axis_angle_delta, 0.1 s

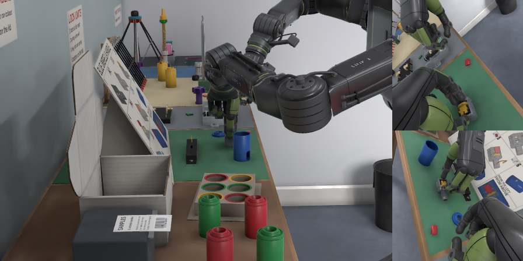R 397 -173 68, 1 1 -100, 70 71 1, 0, tips 18 37 107, 18 58 108, 7 43 74, -10 40 66, -21 39 59. L 445 -32 39, 0 -2 -100, 5 100 -2, 23, tips 15 -27 124, 23 -65 125, 6 -65 125, -10 -41 62, -22 -40 56. Base. Camera 504 1505 486, 2 -96 -28, -100 -1 -2

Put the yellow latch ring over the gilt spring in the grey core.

right position: 0.1 0.0 0.0; rotation: 0.08 1.00 0.00 0.1; thumb: 0.0 0.0 0.0; index: 0.0 -0.1 0.0; middle: 0.0 0.0 -0.1; ring: 0.0 0.0 0.0; little: -0.1 0.0 -0.1
left position: 0.1 -0.1 0.4; rotation: 0.90 0.31 -0.30 0.7; gripper: 2.3; thumb: 0.1 -0.2 0.0; index: 0.0 -0.3 0.1; middle: 0.0 -0.3 0.1; ring: 0.0 0.1 0.0; little: 0.1 0.1 0.0
base: 0.0 0.0 0.0
